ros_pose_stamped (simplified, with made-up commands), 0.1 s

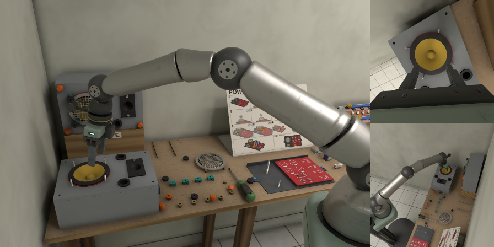R 763 -6 185, 14 9 -99, 22 -97 -6, 64. Base. Camera 295 597 670, 26 -85 -45, -95 -31 4
pose: {position: {x: 0.7635, y: -0.0064, z: 0.1855}, orientation: {x: -0.991, y: -0.106, z: -0.075, w: 0.038}}
gripper: {position: 0.0635}
base: {forward: 0.0000, left: 0.0000, turn_left: 0.000}

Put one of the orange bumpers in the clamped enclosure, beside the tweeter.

pose: {position: {x: 0.7256, y: -0.0235, z: 0.2029}, orientation: {x: -0.977, y: -0.172, z: -0.104, w: 0.069}}
gripper: {position: 0.0385}
base: {forward: -0.0001, left: 0.0000, turn_left: 0.000}
